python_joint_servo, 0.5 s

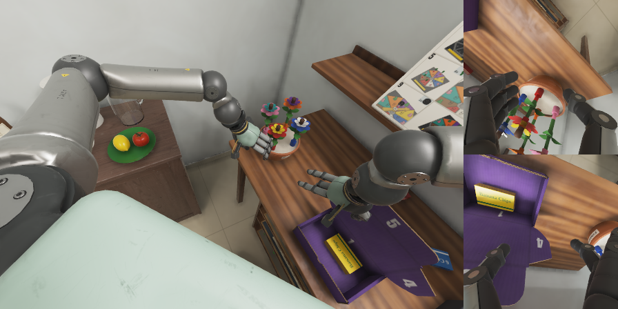R joints 112 28 -118 134 -71 -14 121, 435 -141 985, 29 -6 -95, 31 95 3, 94, tips 0 -58 145, 23 101 130, 0 54 147, -23 102 129. L joints 81 51 -94 111 -54 -12 51, 547 140 936, 28 -36 -89, 11 93 -34, 69, tips 0 44 145, 23 -42 146, 0 -42 147, -23 -42 147. Torso joints 784. Base. Camera 120 33 1501, 52 26 -81, 44 -90 0
right.servo_j([1.962, 0.482, -2.068, 2.334, -1.240, -0.236, 2.113])
right.gripper.move(0.094)
right.move_thumb(0.000, -0.058, 0.145)
right.move_index(0.023, 0.101, 0.130)
right.move_middle(0.000, 0.054, 0.147)
right.move_ring(-0.023, 0.102, 0.129)
left.servo_j([1.415, 0.893, -1.647, 1.943, -0.942, -0.205, 0.892])
left.gripper.move(0.069)
left.move_thumb(0.000, 0.044, 0.145)
left.move_index(0.023, -0.042, 0.146)
left.move_middle(0.000, -0.042, 0.147)
left.move_ring(-0.023, -0.042, 0.147)
torso.move(0.784)
base.move(0.000, 0.000, 0.000)

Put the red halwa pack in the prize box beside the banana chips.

right.servo_j([1.947, 0.318, -2.057, 1.917, -1.262, -0.068, 1.879])
right.gripper.move(0.096)
right.move_index(0.023, 0.104, 0.128)
right.move_middle(0.000, 0.056, 0.147)
right.move_ring(-0.023, 0.102, 0.130)
left.gripper.move(0.070)
left.move_thumb(0.000, 0.045, 0.145)
left.move_index(0.023, -0.043, 0.147)
left.move_middle(0.000, -0.043, 0.147)
left.move_ring(-0.023, -0.043, 0.147)
